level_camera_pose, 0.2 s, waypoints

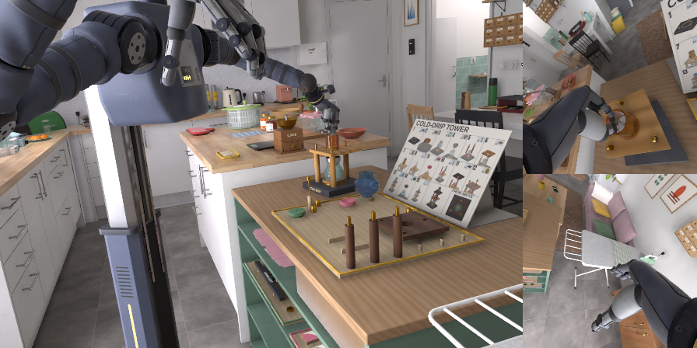R -60 -3 524, 0 100 0, 97 0 -25, 96, tips 15 -12 123, 21 106 124, 4 106 125, -13 107 122, -28 104 102. L 256 259 1655, 0 100 0, -78 1 -63, 3, tips 16 -33 124, 16 -57 125, 6 -46 63, -10 -43 56, -22 -42 51. Base. Camera 496, -2 24 97, 100 9 0
R485499381500600500597500475096t500500500i500500500m500500500r500500500l500500500 L564565664500600500422501437003t500500500i500500500m500500500r500500500l500500500 B500500500

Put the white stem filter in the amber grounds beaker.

L564568664500600501421501438000t501490497i502510496m500501501r500501500
